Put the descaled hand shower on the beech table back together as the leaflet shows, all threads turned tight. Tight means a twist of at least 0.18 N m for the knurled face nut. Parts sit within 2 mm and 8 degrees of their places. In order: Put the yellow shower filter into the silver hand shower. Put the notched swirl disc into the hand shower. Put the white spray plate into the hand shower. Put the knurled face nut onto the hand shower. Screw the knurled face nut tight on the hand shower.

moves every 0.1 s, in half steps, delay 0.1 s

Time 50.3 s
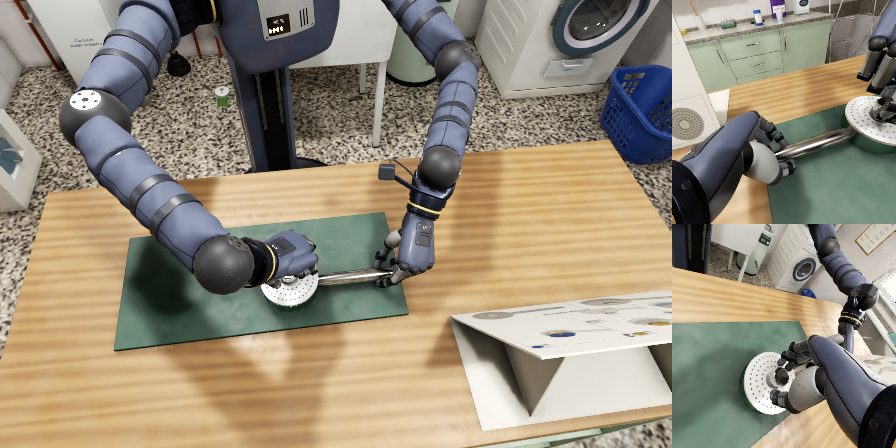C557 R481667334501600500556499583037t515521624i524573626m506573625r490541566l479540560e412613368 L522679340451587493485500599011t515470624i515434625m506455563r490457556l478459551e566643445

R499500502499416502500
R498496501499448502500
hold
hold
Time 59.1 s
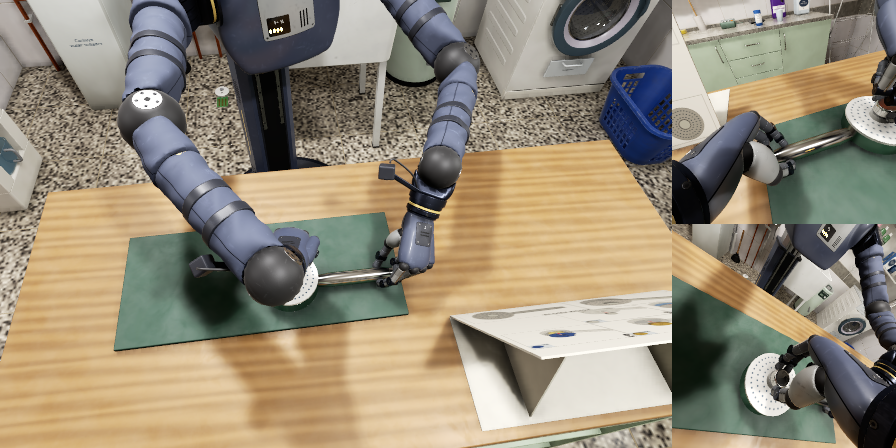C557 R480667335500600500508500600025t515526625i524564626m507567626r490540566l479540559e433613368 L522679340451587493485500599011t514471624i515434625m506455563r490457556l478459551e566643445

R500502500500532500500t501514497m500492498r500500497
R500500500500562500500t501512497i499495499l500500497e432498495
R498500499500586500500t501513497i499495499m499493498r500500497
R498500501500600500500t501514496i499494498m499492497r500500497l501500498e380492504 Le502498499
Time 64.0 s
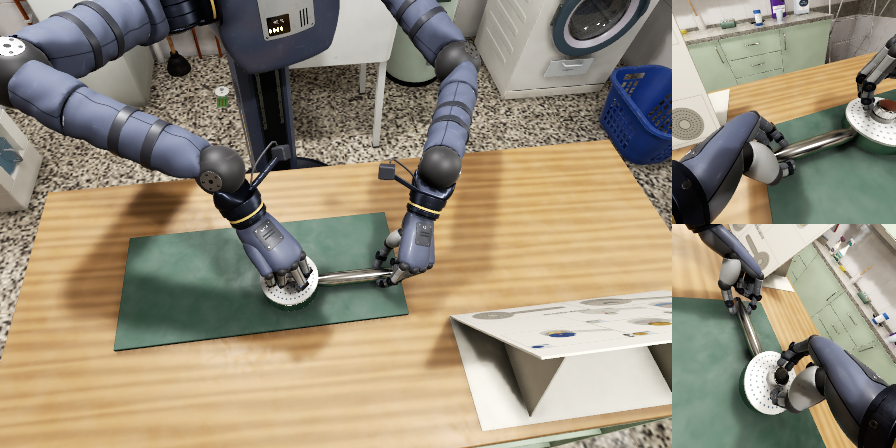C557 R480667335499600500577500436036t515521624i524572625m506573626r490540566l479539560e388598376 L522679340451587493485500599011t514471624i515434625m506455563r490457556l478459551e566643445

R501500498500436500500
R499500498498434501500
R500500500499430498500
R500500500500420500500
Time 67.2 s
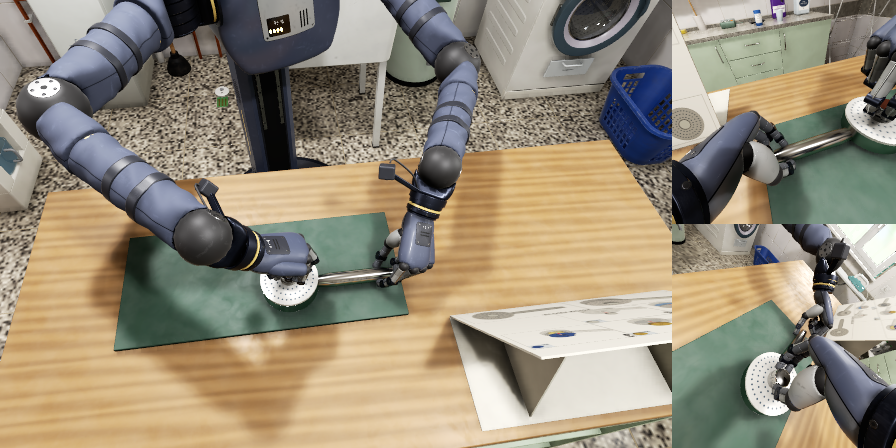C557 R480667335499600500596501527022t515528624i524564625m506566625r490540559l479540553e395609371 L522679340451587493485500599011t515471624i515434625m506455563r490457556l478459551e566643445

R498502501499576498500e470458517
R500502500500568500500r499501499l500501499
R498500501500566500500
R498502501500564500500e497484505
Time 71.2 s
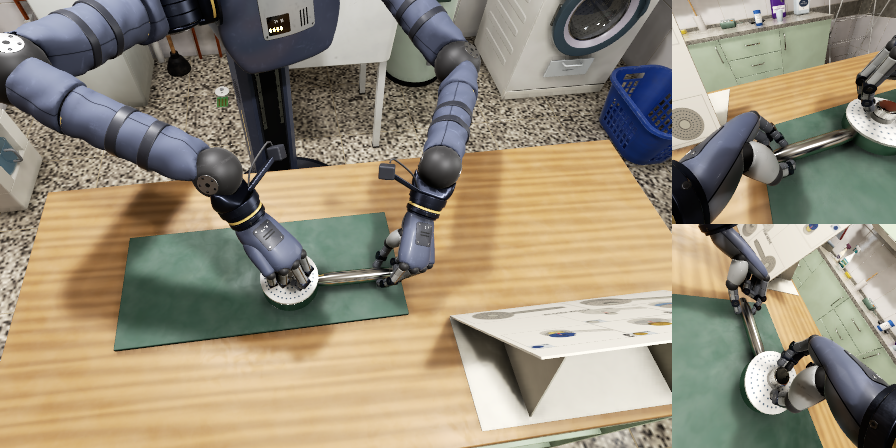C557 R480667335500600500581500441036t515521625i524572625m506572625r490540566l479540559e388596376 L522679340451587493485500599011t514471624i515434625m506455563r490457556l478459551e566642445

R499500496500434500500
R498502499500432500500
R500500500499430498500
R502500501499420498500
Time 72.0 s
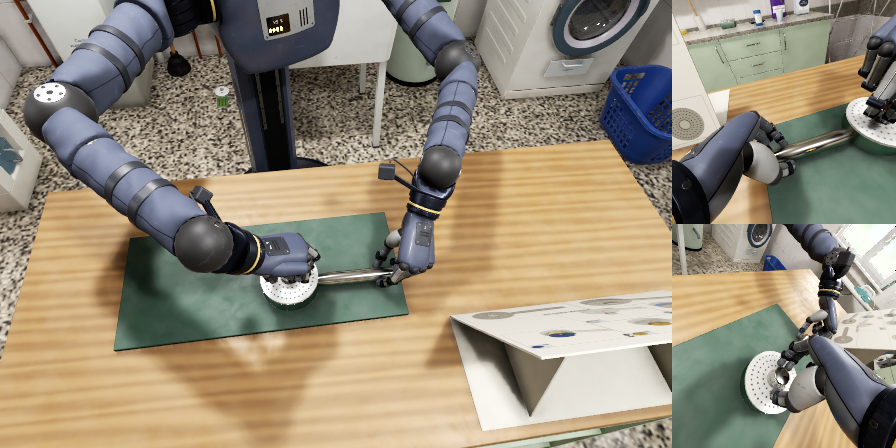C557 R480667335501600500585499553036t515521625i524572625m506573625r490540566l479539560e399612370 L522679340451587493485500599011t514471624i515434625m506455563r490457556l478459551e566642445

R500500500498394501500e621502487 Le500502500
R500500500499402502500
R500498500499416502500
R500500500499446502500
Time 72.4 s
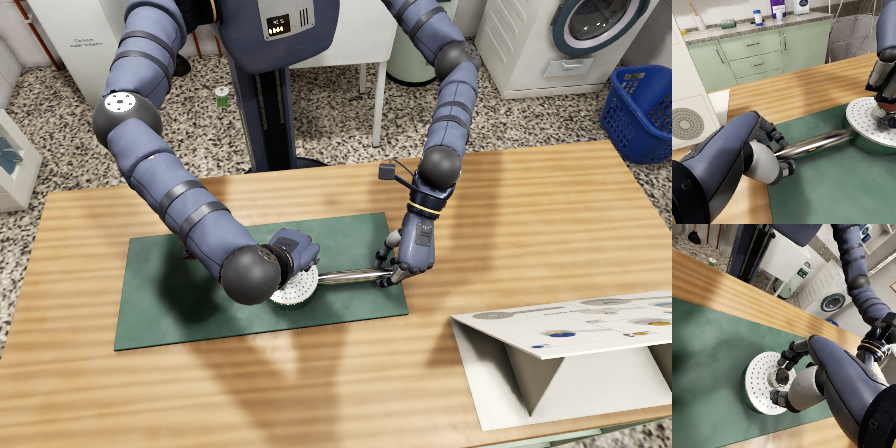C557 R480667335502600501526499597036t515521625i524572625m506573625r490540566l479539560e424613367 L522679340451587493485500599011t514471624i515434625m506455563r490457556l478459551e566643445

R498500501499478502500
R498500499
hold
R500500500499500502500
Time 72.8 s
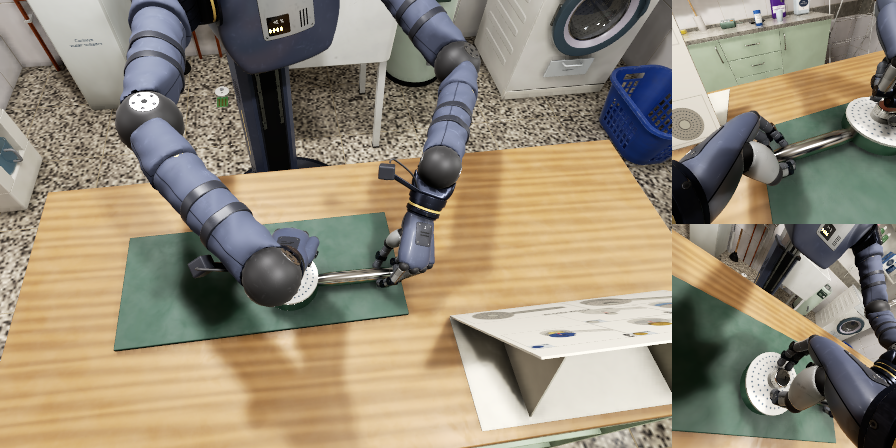C557 R480667335501600501509499600036t515521625i524572625m506573625r490540566l479539560e432614368 L522679340451587493485500599011t514471624i515434625m506455563r490457556l478459551e566643445

hold
Rt500503499m500499500
Rt500507499i500496500m500495500
hold
R501500502t500504500m500495500
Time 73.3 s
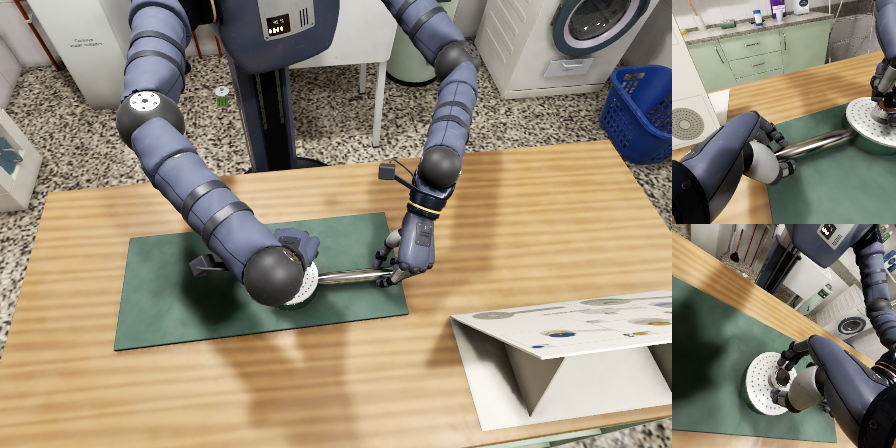C557 R480667335500600500509500600032t515524624i524571625m506571625r490540566l479539560e432613368 L522679340451587493485500599011t514471624i515434625m506455563r490457556l478459551e566643445

R501500502500498500500t500503500i500496500m500495500
Rt500498500m500495500
R500500500500500500500i500496501m500501500
Ri500496500
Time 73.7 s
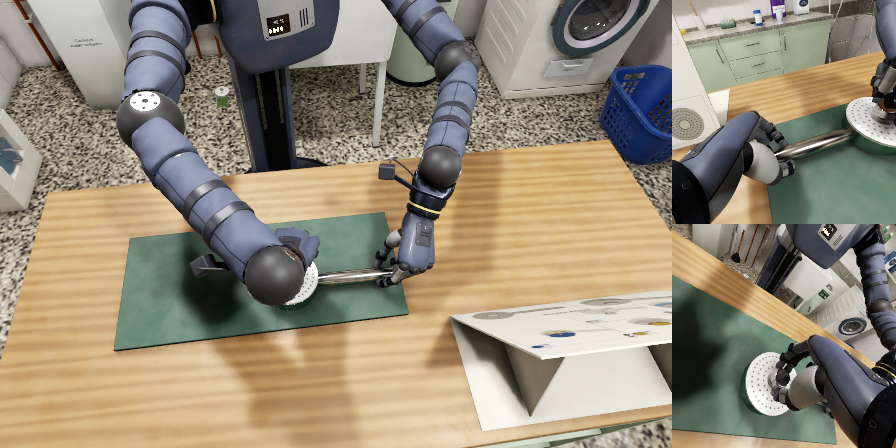C557 R480667335500600500508500600025t515526624i524566625m507567626r490540566l479539560e432613368 L522679340451587493485500599011t514471624i515434625m506455563r490457556l478459551e566643445

R500502500500502500500i500495500
R500502500500524500500t501505499i499498499m500496499
R500502500500554500500t501509499i499497499m500494499r500500497l501501498e440496495 Le500500500
R498500499500580500500m500494499
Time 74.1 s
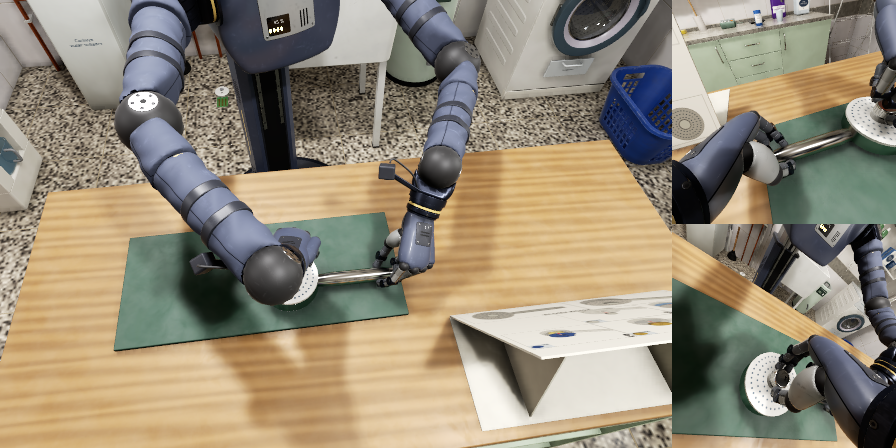C557 R480668335500600500516500599026t515525624i524564626m507567625r490540566l479539560e430614368 L522679341451587493485500599011t514471624i515434625m506455563r490457556l478459551e566643445

R498500499500596500500t501508498i499496498r500500497l501500497
R500500500499606498500t501509498i499495499m499494498r500500497l500500498e379492513 Le500500500
R500500500499608498500t502510497i499494498m499493497r500500497l500500498
R498498501499606498500t502511497m499492497r500500497l500500498
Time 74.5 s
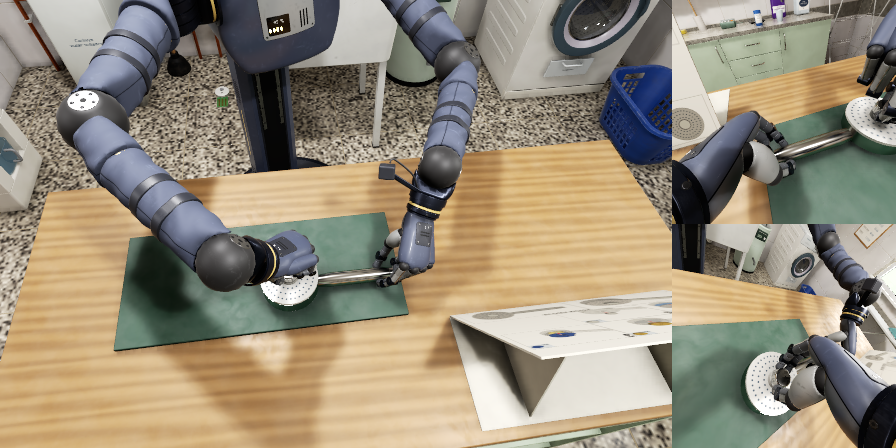C557 R480668335499600500574501567022t514528624i524564625m507566625r490540562l479539556e408612368 L522679340451587493485500599011t514471624i515434625m506455563r490457556l478459551e566643445

R498498501499604498500t502512497i499494498r500500497l501501498e416470527
R500498500499594498500l501501498e442458523
R500498500499580498500r500501497l500501498
R498500501499570498500l500500498e477460515
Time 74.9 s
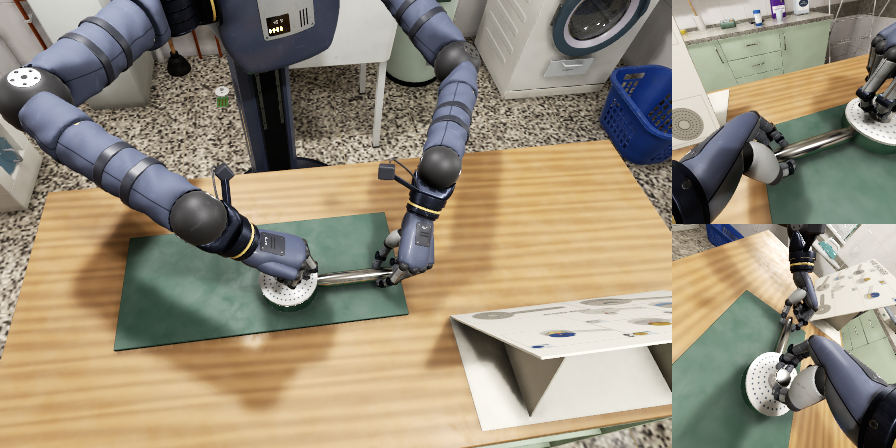C557 R480668335499600500600501497021t514528624i524563625m506565625r490540559l479540554e390606373 L522679340451587493485500599011t515471624i515434625m506455563r490457556l478459551e566643445

R498500501500566500500
R499500502500566500500r499501499l500501499e497478505
R499500502500564500500e496502501
R498500501499566502500e507514494
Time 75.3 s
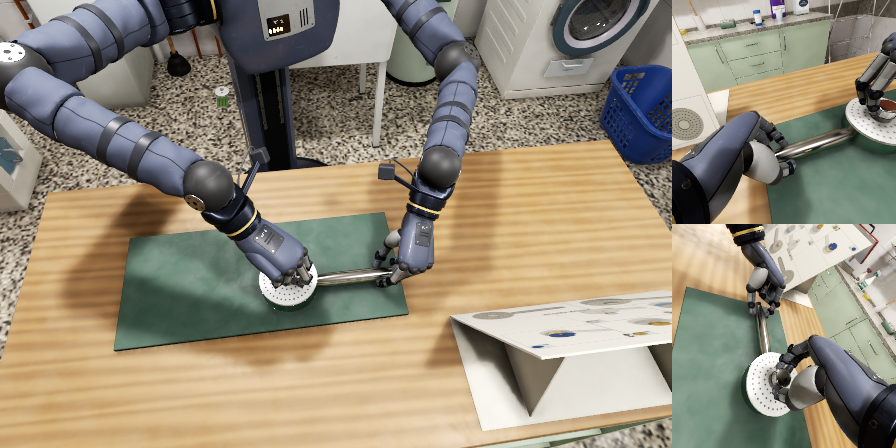C557 R480668335500600501585500448021t514528624i524564625m506566625r490541557l479541552e387600376 L522679340451587493485500599011t515471624i515434625m506455563r490457556l478459551e566643445

R499500498499576502500t501511497r500501499
R499500498499584502500
R499500498501592502500t500509498i499495499m500493498r500501499l500500499e557488481
R499500498500600500500
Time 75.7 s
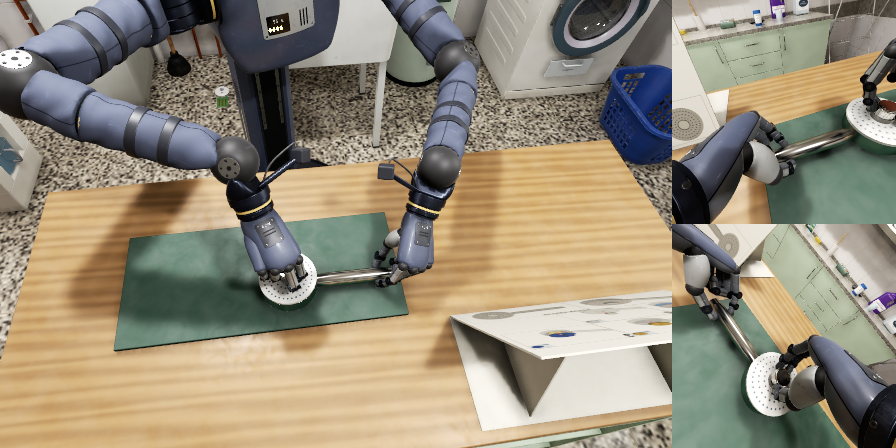C557 R480668335500600500545500411021t515528624i524564625m506565625r490542556l478542551e391601373 L522679340451587493485500599011t515471624i515434625m506455563r490457556l478459551e566642445

R498500499500606500500e590488480
R498500499501608502500t500511497
R498500501501608502500t500510498m500494498
R498500501501608502500i499496499e591510492
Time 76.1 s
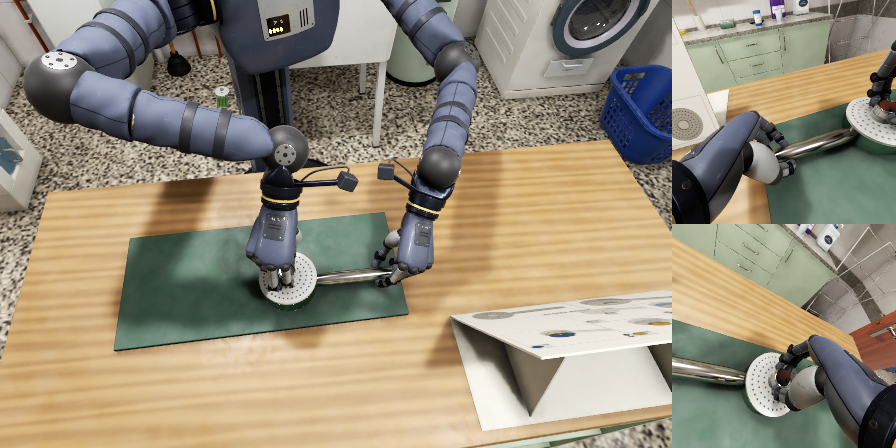C557 R480668335501600500469501405022t515527624i524563625m506565625r490543556l478542551e410599369 L522679340451587493486500599011t515471624i515434625m506455563r490457556l478459551e566643445

R498500501501606502500t500512497i499495499e589510497
R499500502501606502500t501513496m500494497e587500504
R499500502501598502500t501515496i499494498m500492497e580486510
R500500500501584502500e564494510
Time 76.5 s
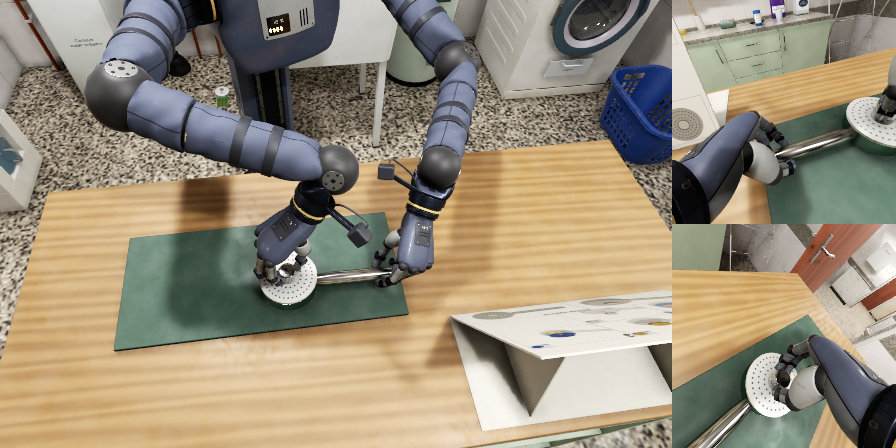C557 R480668335501600500410501457022t514527624i524563625m507565625r490543556l478542551e429601369 L522679340451587493486500599011t515471624i515434625m506455563r490457556l478459551e566643445

R500498500500556500500
R500498500500524500500
Rt503512497i499496499
Rt503510498i499497500m499493498
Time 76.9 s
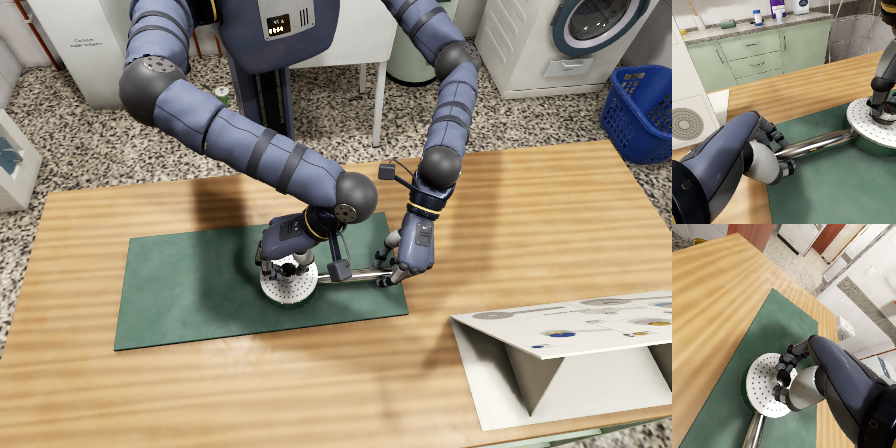C557 R480668335500600500400500499021t513527624i524562625m507565625r490543556l478542551e438601370 L522679340451587493485500599011t515471624i515434625m506455563r490457556l478459551e566643445

Rm499494498
Rt501505499i500498499m500497499
Rt499500500i500500499m501500500
R500498500500480500500t499499500i500501500m501502500
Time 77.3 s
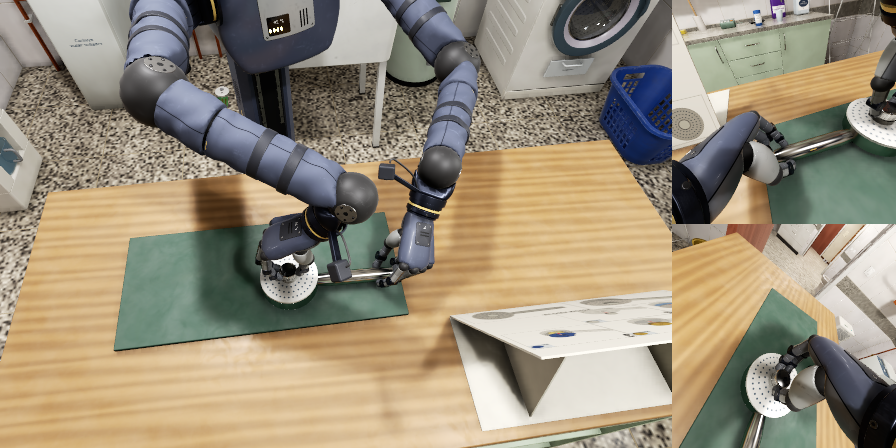C557 R480668335500600500400500499022t514526624i524562625m506565625r490543556l478542551e438601370 L522679340451587493485500599011t515471624i515434625m506455563r490457556l478459551e566643445

R500498500500448500500t499498500i500503500m500503500e473476500
R498498501500420500500t499497500i500504500m500504500
R498498501500402500500t500496500i500507500m500505500r500499502l500499502
R500498500499392498500t501496500i500506500m500504500r500499503l500499503e425470501
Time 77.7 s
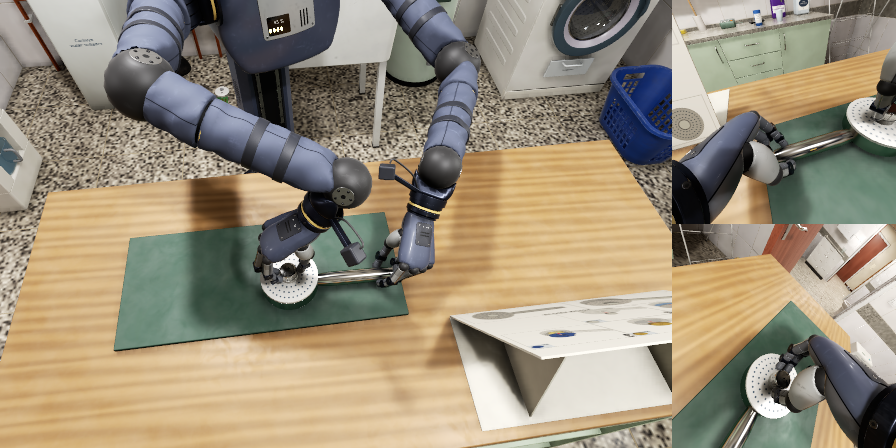C557 R480668335500600500407500464028t513523624i524565625m507568625r490543556l478542551e432597370 L522679340451587493485500599011t515471624i515434625m506455563r490457556l478459551e566643445

R501500502499390498500t502498500i500504500r500498507l501498506
R499500502500390500500t501500500i500502500m499501500r500500505l501500504e406486507
R501500502500390500500t501501500r500499503l500500502
R501500502500390500500r500500502l500500502e400504515
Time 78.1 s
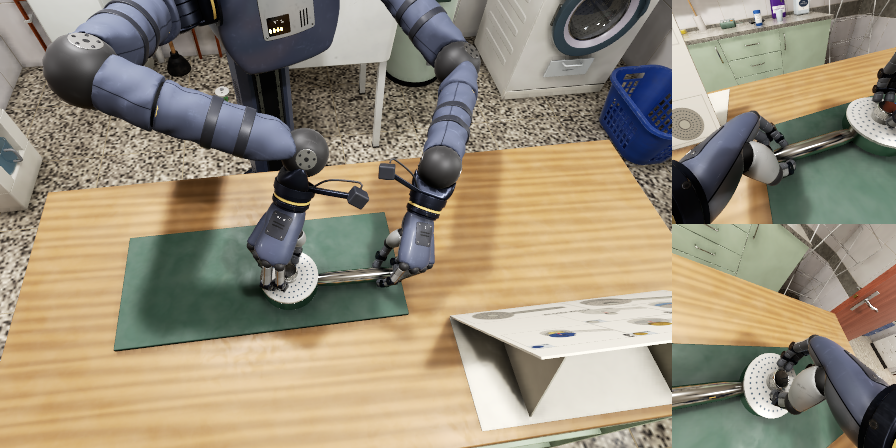C557 R480668335500600500463500407036t514520624i524571625m507572625r490541562l478540556e414592370 L522679340451587493485500599011t515471624i515434625m506455563r490457556l478459551e566643445

R500500500499390498500r500500502
R500500500499398498500r500500502e416514520
R499500498501412498500r500500502l501500501
R499498498501422498500l501500501
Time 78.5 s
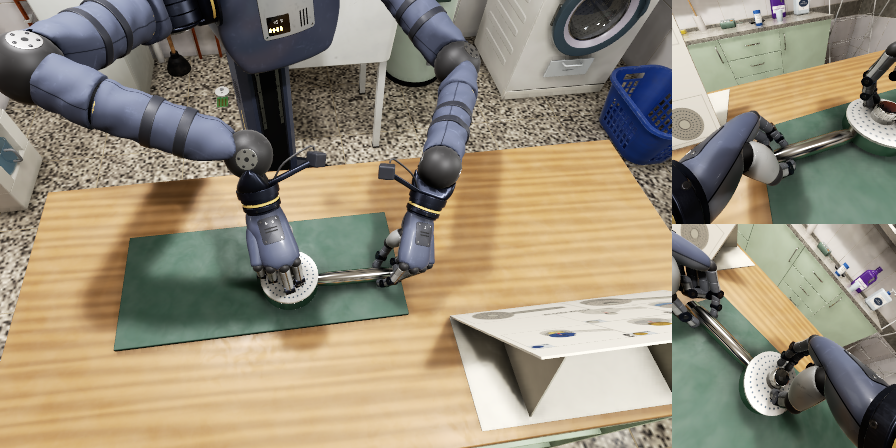C557 R480668335499600500543500410036t515521624i524572625m506572625r490541564l478540558e395594374 L522679340451587493485500599011t514471624i515434625m506455563r490457556l478459551e566643445

R499500498501430498500e472506510
R499500496499436498500l500499501
R501498496500438500500r500499501
R499500498500436500500
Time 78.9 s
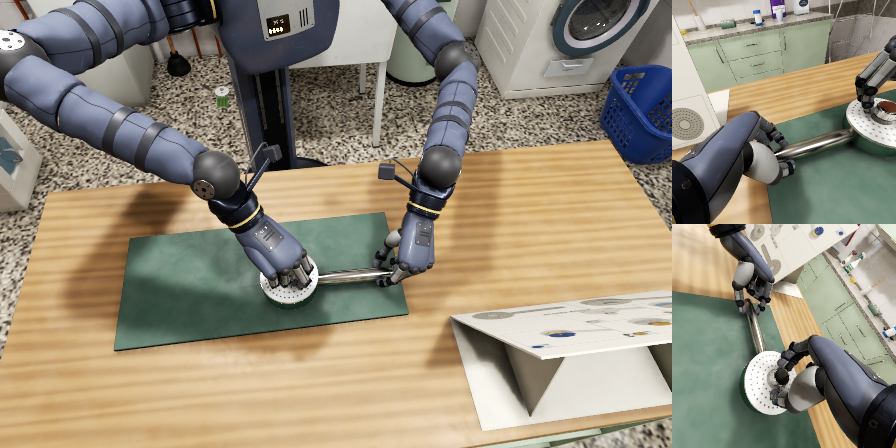C557 R480668335500600500584500445036t515521624i524572625m506572625r490541565l479539559e388596376 L522679340451587493485500599011t514471624i515434625m506455563r490457556l478459551e566643445

R499500498500432500500
R499500498500430500500
R502500499499424498500
R500500500499412498500
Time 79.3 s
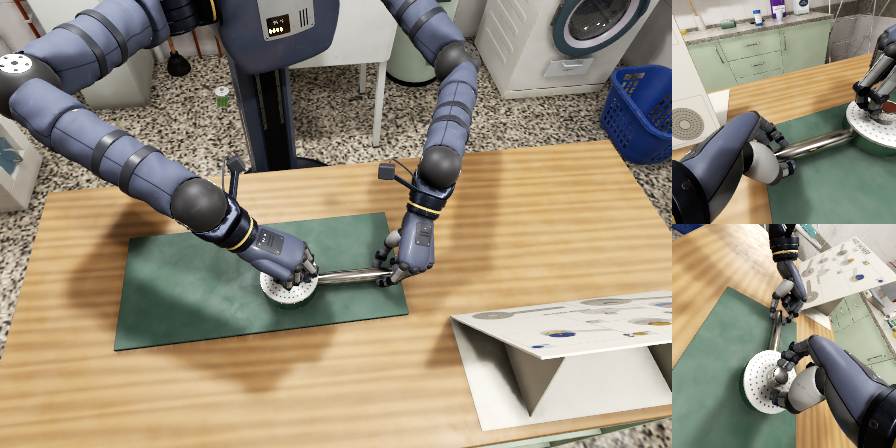C557 R480668335499600500600501492036t515521624i524572625m506572625r490540566l478539559e390604374 L522679340451587493485500599011t514471624i515434625m506455563r490457556l478459551e566643445

R500500500500400500500e578528473
R502500499500392500500
R502500501500388500500e620514477
R502502501498388501500
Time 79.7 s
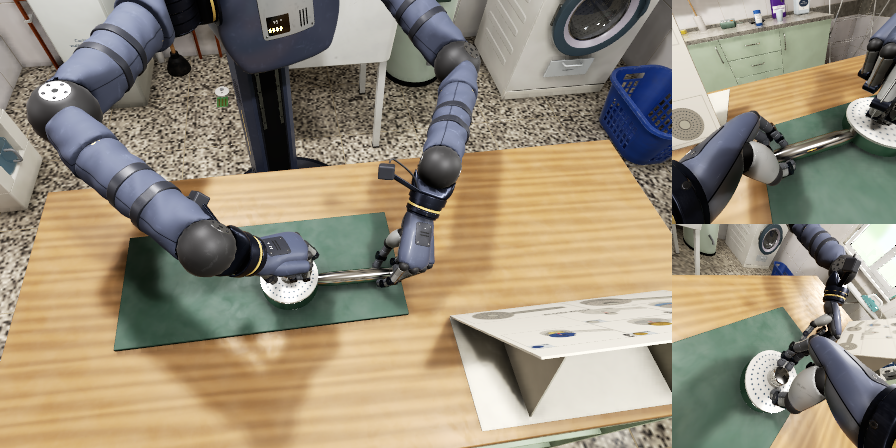C557 R480668335501600500580499560036t515521624i524572625m506572625r490540566l478539559e405611369 L522679340451587493485500599011t514471624i515434625m506455563r490457556l478459551e566643445

R502500499499392502500
R500500500499402502500e617496507
R500498500499420502500
R499496498497454503500
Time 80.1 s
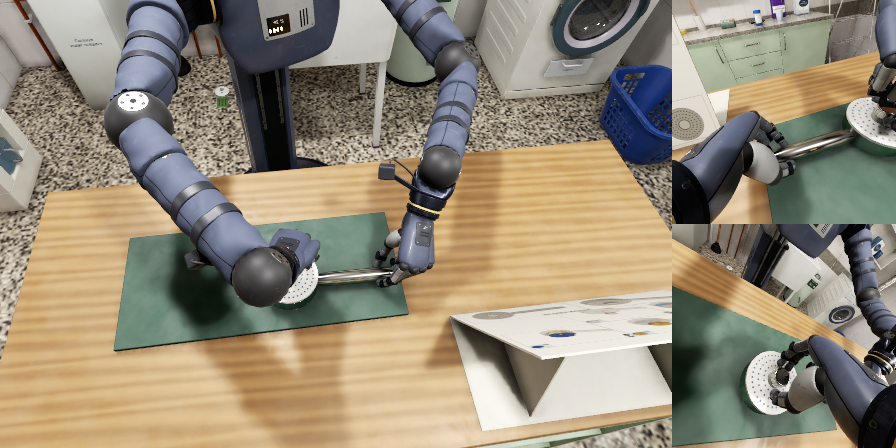C557 R480668335502600501513499599036t515521624i524572625m506572625r490540566l478539559e430613368 L522679340451587493485500599011t514471624i515434625m506455563r490457556l478459551e566643445

hold
hold
R498500501499498502500
hold
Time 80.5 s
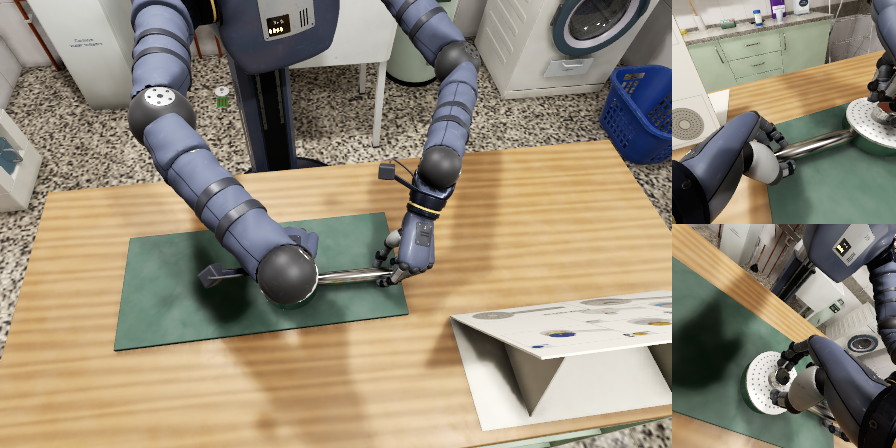C557 R480668335501600500493500600036t515521624i524572625m506572625r490540566l478539559e436612369 L522679340451587493485500599011t514471624i515434625m506455563r490457556l478459551e566643445

hold
Rt500504500i500496500m500495500
R501500502t500505500
Rt500505500i500496500m500495500
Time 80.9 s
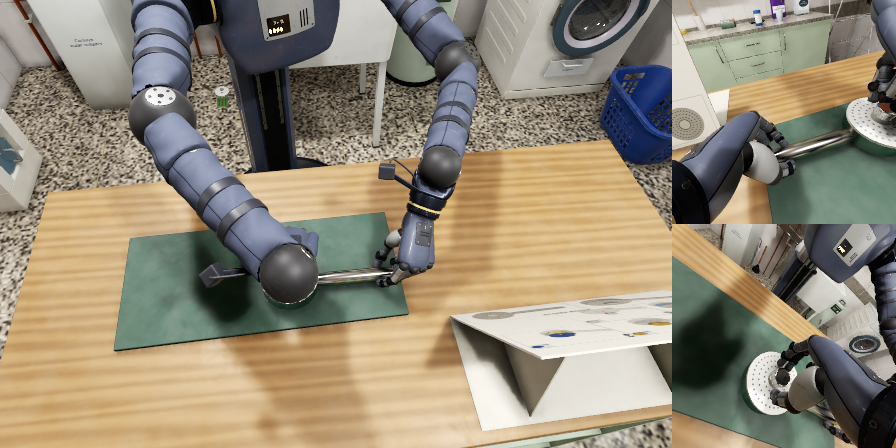C557 R480668335500600500492500600034t515522624i524571625m506571626r490540566l478539559e437612369 L522679340451587493485500599011t514471624i515434625m506455563r490457556l478459551e566643445

Rt500505500i500496500m500494500
Rt500504500i500496500
Rt500499500i500496500m500499499
Rt500503499i499499500m500497499
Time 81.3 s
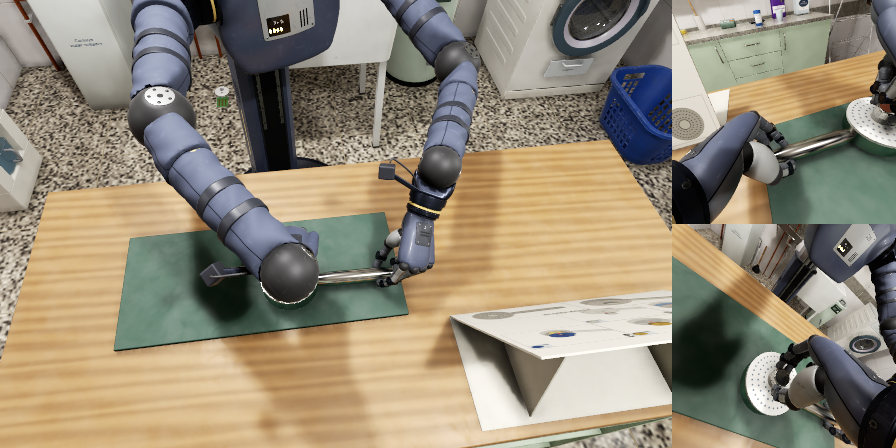C557 R480668335500600500492500600024t515526625i524566625m506566626r490540566l478539559e436612369 L522679340451587493485500599011t514471624i515434625m506455563r490457556l478459551e566643445

R500502500500506500500t501509498i499498499m500495498r500501498l500501499
R500502500500532500500t501515496i499496498m500492497r500500497l501500497
R500502500500562500500t501516496i499494498m500492497r500500497l501501497
R498500501500584500500t501510498i500497500m500494498r500500497e407496494
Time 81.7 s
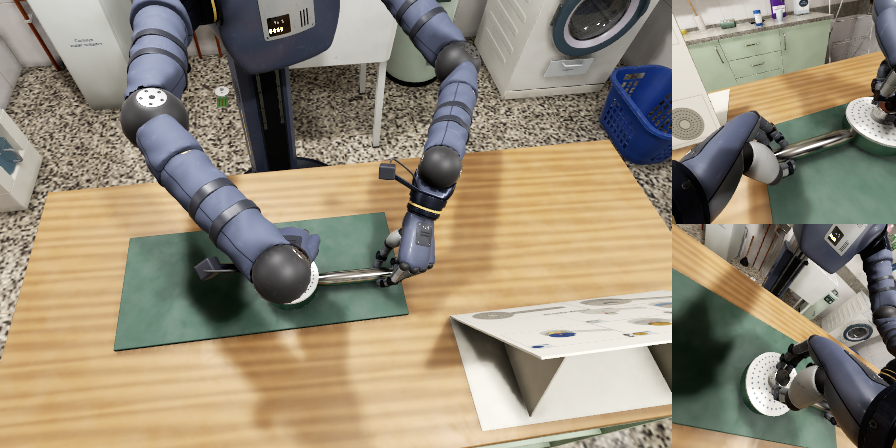C557 R481668335500600500508500600022t515528624i524565625m506565625r490540564l479539558e434612368 L522679340451587493485500599011t514471624i515434625m506455563r490457556l478459551e566643445

R498500501499598498500t501510498i500497500m499493498r500500497l501501498
R498500501499606498500t502512497i499496499r500500497l500500498e378492505
R498500501501608498500t502513496i499495498m500492497r500500497l500500498
R500502500501606498500t502514496m500491497r500500497l500500498e390486524
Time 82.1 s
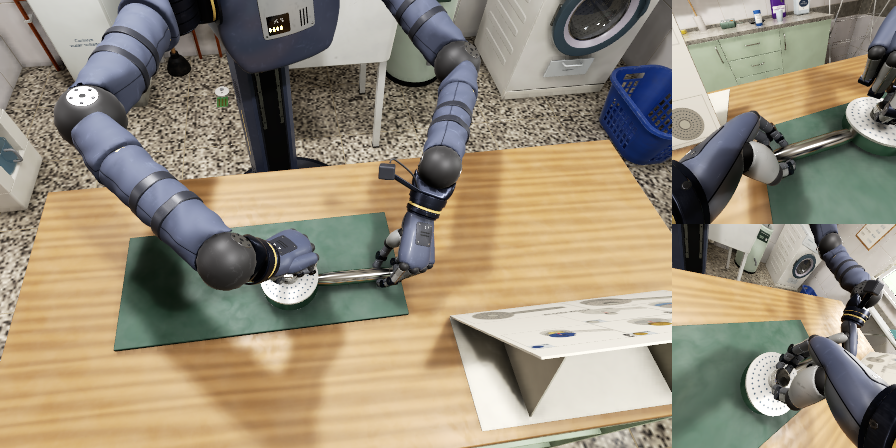C557 R480668335499600500574501568022t515528624i524565625m506565626r490540561l479540555e411611368 L522679340451587493485500599011t514471624i515434625m506455563r490457556l478459551e566642445

R500500500499604498500l500501498
R498500501499594498500i499495499r500501498l500501498e430470525
R500500500499582498500r500501498l500501498e454456522
R500500500500576500500
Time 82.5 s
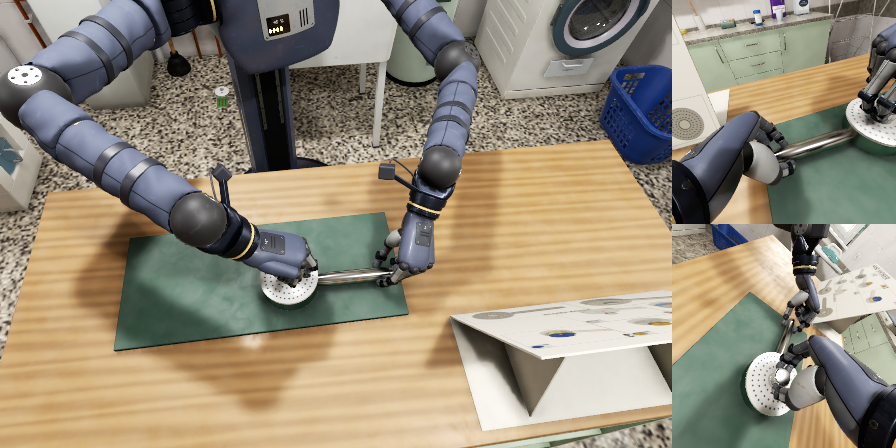C557 R480668335500600500600500501022t515528624i524565625m506565626r490541558l478541552e392607373 L522679340451587493485500599011t514471624i515434625m506455563r490457556l478459551e566643445

R500500500500568500500t501512497r500501499l500501499
R498500501500562500500
R498500501500560500500t501509498i500496499m500493498r499501499e504470505
R499502502501564502500t501510498r499501499e504498499
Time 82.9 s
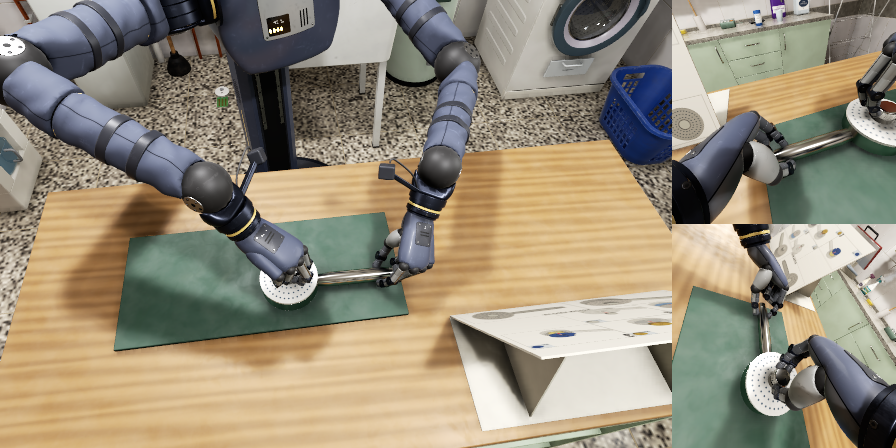C557 R480668335500600500588500453022t515528624i524565625m506565626r490542556l478542551e388597376 L522679340451587493485500599011t515471624i515434625m506455563r490457556l478459551e566643445

R501502502501568502500t501512497i499495499m500492497r499502499e506524492
R500500500500572500500t501513497m499491497e511534488
R499502498500584500500r500501500e528536481
R499502498501598502500
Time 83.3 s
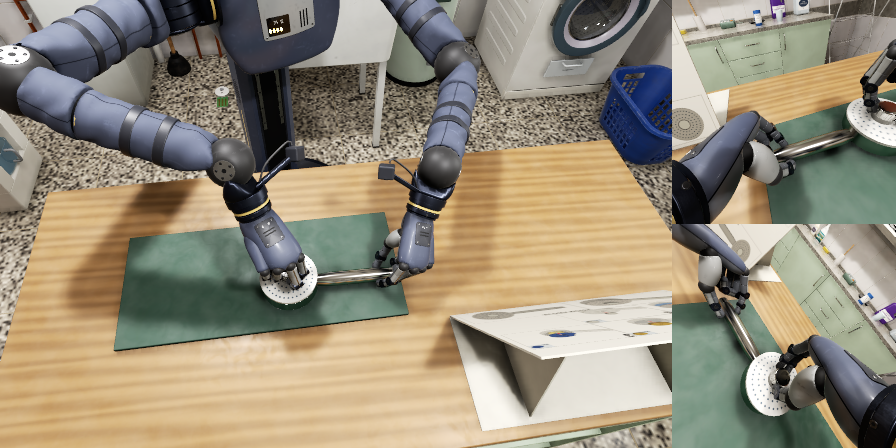C557 R480668336500600500553500415022t515528624i524565625m506566626r489543556l478542551e389600375 L522679340451587493485500599011t515471624i515434625m506455563r490457556l478459551e566643445

R499500498500596500500t501512497
R500500500500582500500e572494483
R498500501501554502500t504513497
R496500501501524502500t506514496
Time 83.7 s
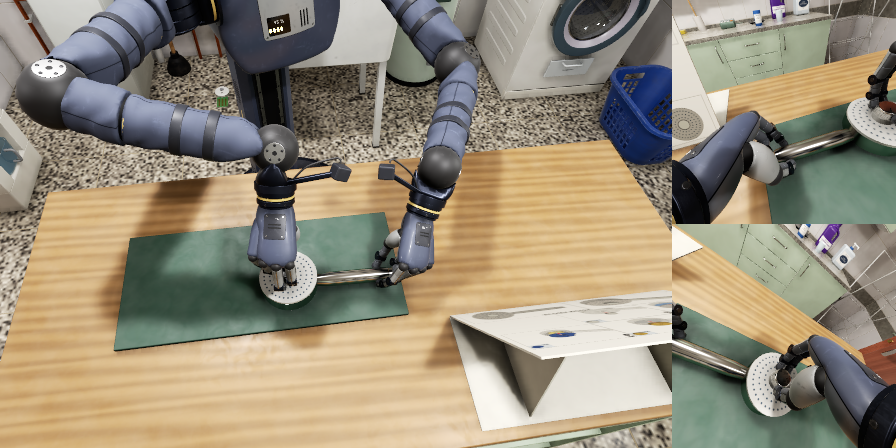C557 R481668335501600500491500400021t511528624i524563625m506566626r490543556l478542551e402602370 L522679340451587493485500599011t515471624i515434625m506455563r490457556l478459551e566643445

Rt507514496m500490496
hold
Rt504513497m500492497
R500500500t501506499i500498500m499496499
Rt499500500i500501500m499500500
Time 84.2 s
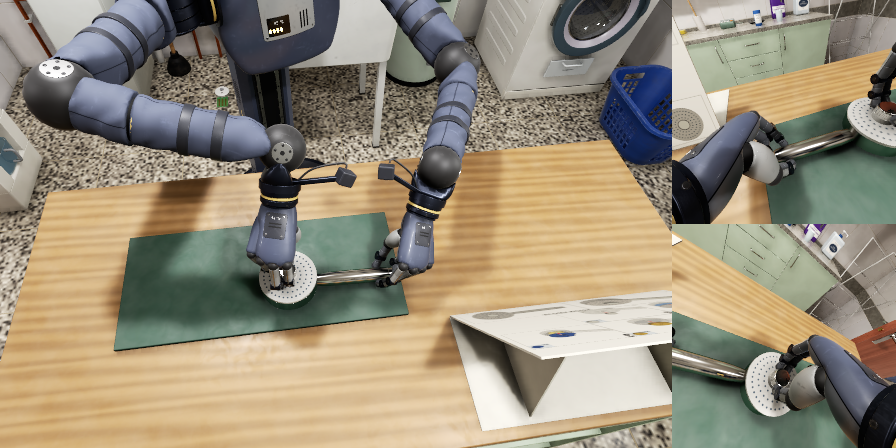C557 R480668336500600500485500401022t514528624i524564625m507565626r490543556l478542551e405602370 L522679340451587493485500599011t515471624i515434625m506455563r490457556l478459551e566643445

R500500500502484499500t500499500i500502500m500502500
R500498500502462499500t500498500i500503500m500503500
R498498501500444500500t500496500i500504500m500504500
R500500500499432498500t500494500i500506500m500506500r500499502l500499501e444500516
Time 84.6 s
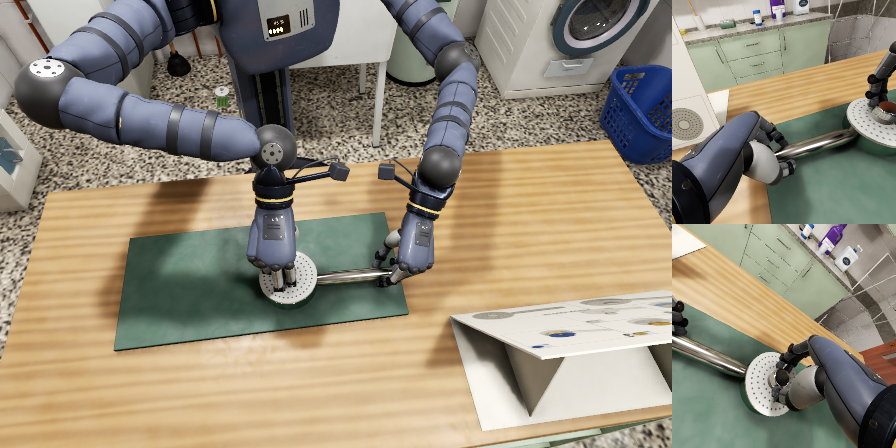C557 R480668335500600500504500400027t514525625i524567625m506568626r490543556l478542551e402602370 L522679340451587493485500599011t515471624i515434625m506455563r490457556l478459551e566643445

R501500502499432498500t501496500r500498506l501498505
R502498501499440498500t501499500m500502499r500499504l500499503
R502498499499462498500r500498506l501499505
R500498500499484498500r500499505l501499504
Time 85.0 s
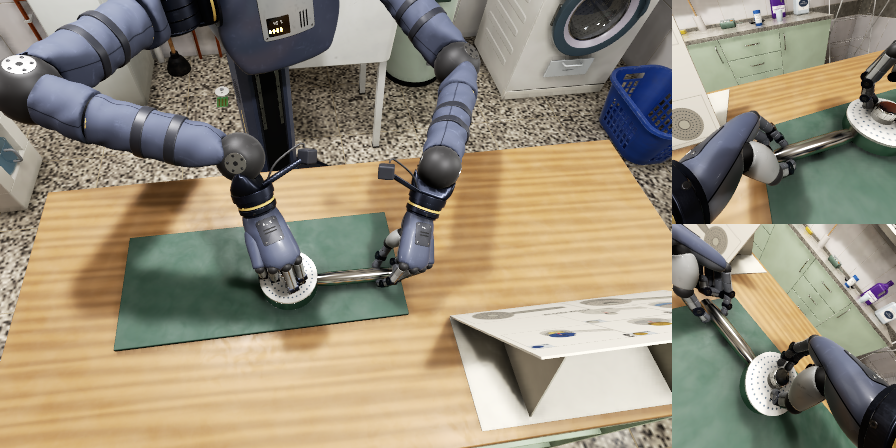C557 R480668335500600500548500412036t514521624i524572625m506572625r490542561l478540555e391603373 L522679340451587493485500599011t515471624i515434625m506455563r490457556l478459551e566643445

R501498502500496500500t501500500l501499504
Rr500500502l500500502
R502500499t501502500i500498500m500499500r500500501l500500501
R500500500t500505500i500495500m500495500
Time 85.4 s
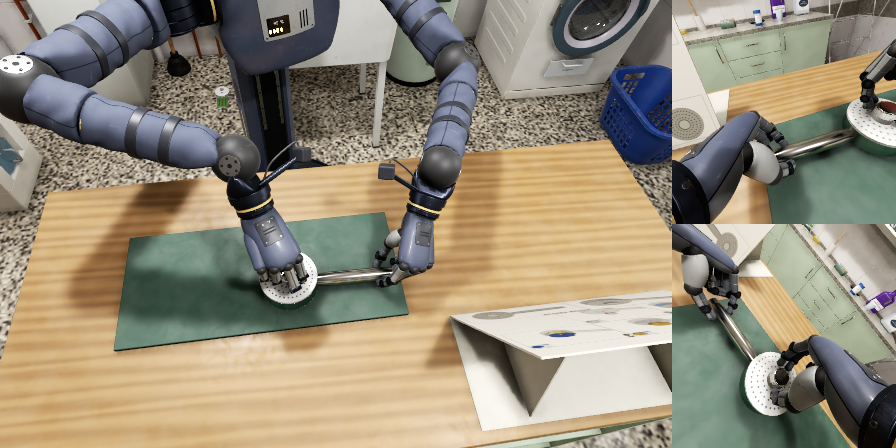C557 R480668336500600500551500414036t515521624i524572625m506572625r490540565l479539559e390603374 L522679340451587493485500599011t515471624i515434625m506455563r490457556l478459551e566643445

R498500501t500505500
R498500499t500505500i500495500m500495500
Rt500505500i500497500m500495500
Rt499500500i499500500
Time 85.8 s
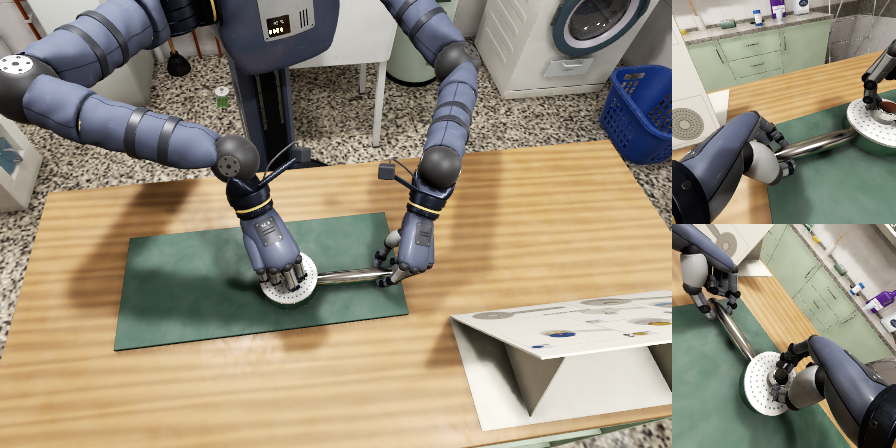C557 R480668335500600500551500414026t515526625i524567626m506567625r490540566l479539559e389603374 L522679340451587493485500599011t515471624i515434625m506455563r490457556l478459551e566643445

Rt500502500i499498500m500499500
Rt501514496i499492498m500495498r500500499l500500499
Rt502524492i498487496m500491496r500500497l501500497
Rm499490496
R501500502t502523492i498486496m499490496r500500497l501501497
R501500502500504500500r500500497l501500498
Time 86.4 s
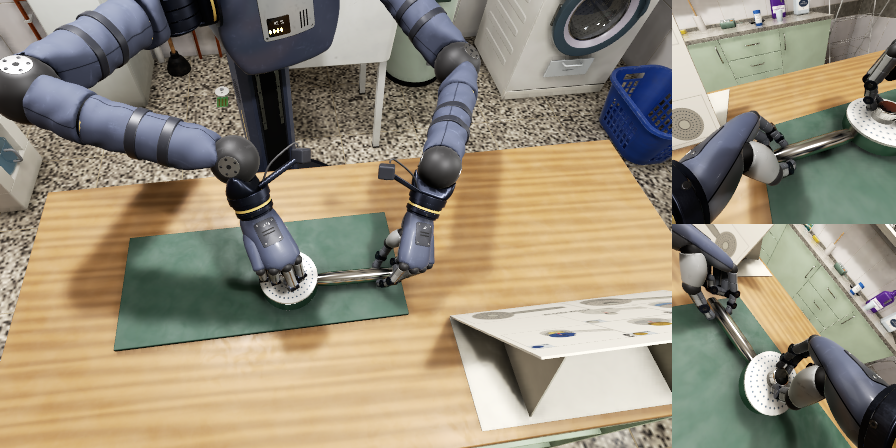C557 R480668335500600500551500414021t515529624i524566625m506564625r490540563l479539557e389604374 L522679340451587493485500599011t515471624i515434625m506455563r490457556l478459551e566643445

R500500500500512500500t502523492m500490496l500500498
R500500500500518500500t502524492r500500497l500500498
R500500500500522500500i498485496m500490496l500500498
R500500500501524502500t504525491r500501497l500501498
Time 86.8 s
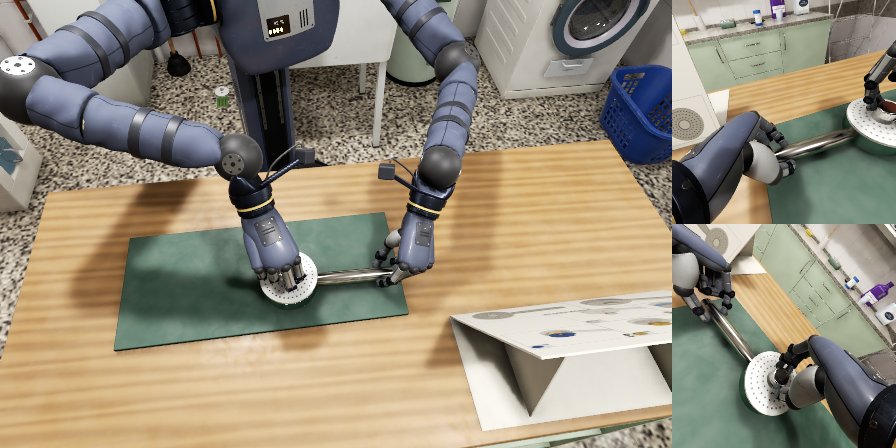C557 R480668335501600499544499410020t514529624i524566625m506564625r490540560l479540554e390604374 L522679340451587493485500599011t515471624i515434625m506455563r490457556l478459551e566643445

R500500500501524502500l500501498
R500500500502524499500
R498500501502526499500t507523492i497487496r500501498l500501499e519492494
R498500501501526502500t508526490i496486495m500488495
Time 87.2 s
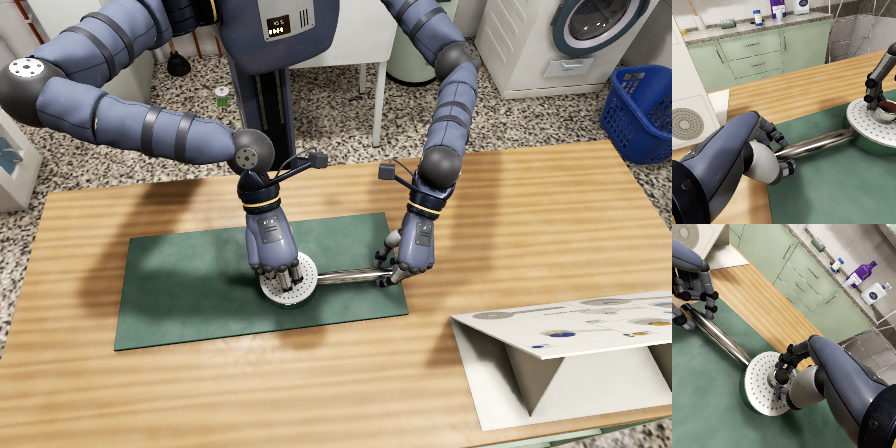C557 R480668335501600500527500404020t511530624i525565625m506564625r490541557l478541552e394604372 L522679340451587493485500599011t515471624i515434625m506455563r490457556l478459551e566643445

R498500501501524502500t510529489i496485495m500486494r500501499
R500500500501524502500m499486494r499502499
R498500501501526502500
R498500501500526500500t513530489i497485495
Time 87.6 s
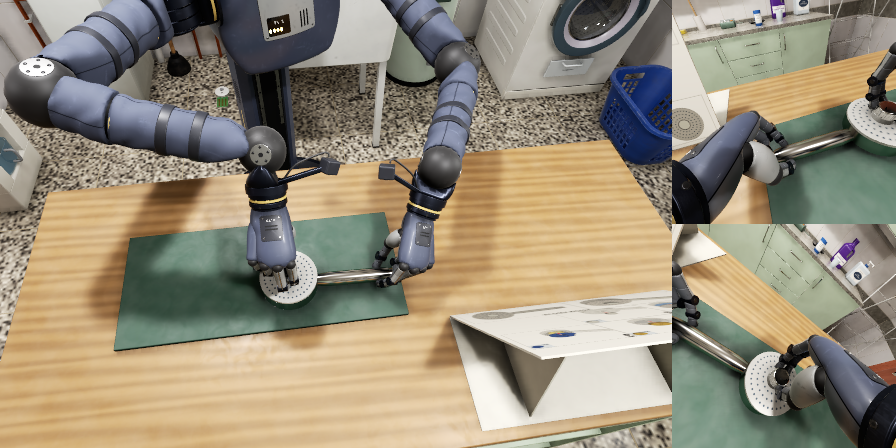C557 R480668335501600500509500400019t509530624i524564625m507564625r490542556l478541551e398602371 L522679340451587493485500599011t515471624i515434625m506455563r490457556l478459551e566643445

R498500501500524500500
R498500501501522502500t516530488
R498500499502522501500
R498500499502516501500t518529488m500486493
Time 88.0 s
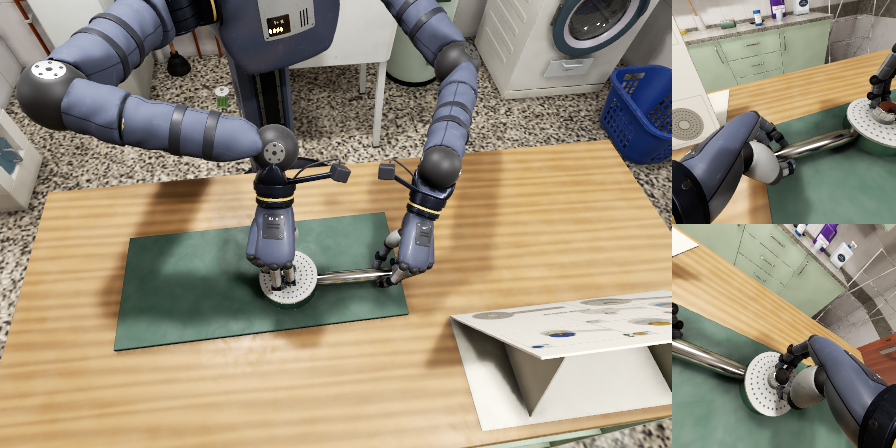C557 R480668335501600499492499400018t508531623i525563625m506564625r490543556l478542551e403603370 L522679340451587493485500599011t515470624i515434625m506455563r490457556l478459551e566643445

hold
R500500500500502500500
Rt518529488i496483494
Rt514526490i496484494m499488495 Lt501488496i502515495
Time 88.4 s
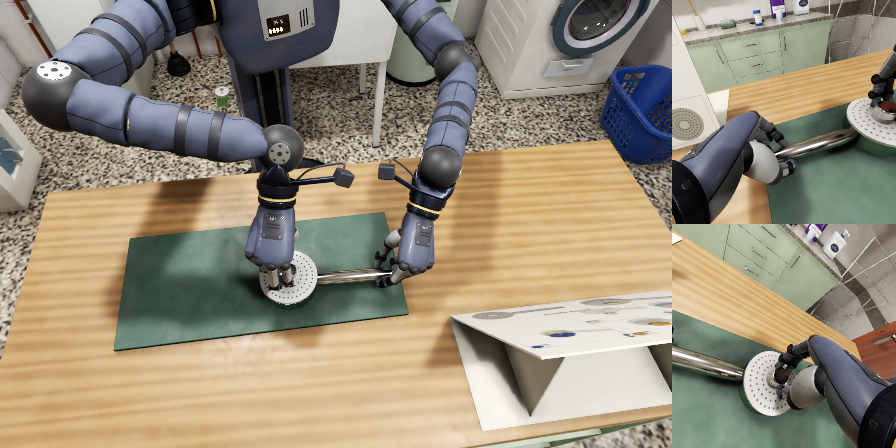C557 R480668335500600500486500401017t509531623i525564626m506563624r490543556l478542551e404603370 L522679340451587493485500599011t515470624i515434626m506455563r490457556l478459551e566643445

Rt508512497i498493498m500495498 Lt500494499i501507499
Rt500499500i500501500m500501500 Lt500501500i500499500
Rt500498500i500502500m501502500 Lt500502500i500498500
R502498499t500498500i500503500m500503500 Lt500503500i500497500
